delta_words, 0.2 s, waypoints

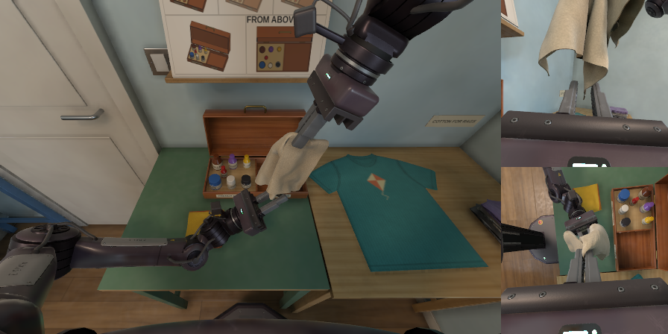R 86 213 257, -38 93 0, 0 0 100, 2. L 77 410 272, 84 -47 28, 32 0 -95, 20. Base. Head 0 48. Camera 1431, 0 75 67, 100 0 0

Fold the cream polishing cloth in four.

R right 0 open 2 L down 1 close 20 B500500500
